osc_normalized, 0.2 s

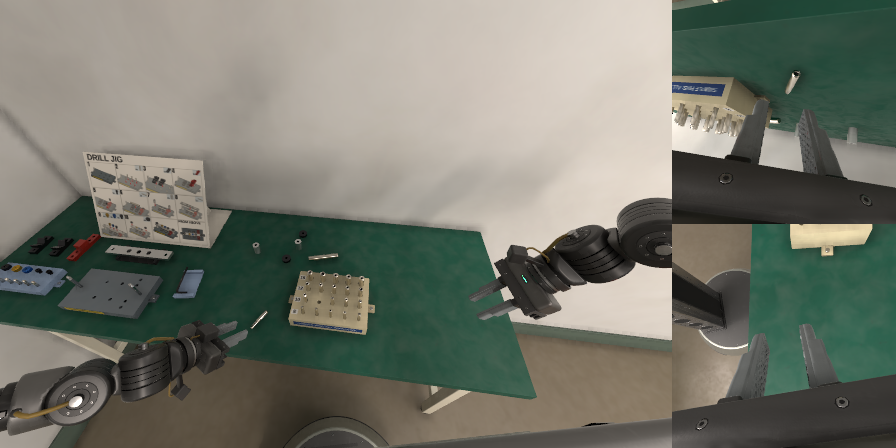R 350 -329 211, 0 57 -82, 100 0 0, 30. L 395 223 69, 56 -49 -67, 64 77 -3, 30. Base. Camera 129 -6 725, 68 -5 -73, -8 -100 0

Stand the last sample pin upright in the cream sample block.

[-0.001, 0.002, 0.001, 0.000, 0.000, 0.000, 0.46, -0.020, 0.058, -0.034, 0.013, -0.010, 0.001, 0.46, 0.000, 0.000, 0.000]
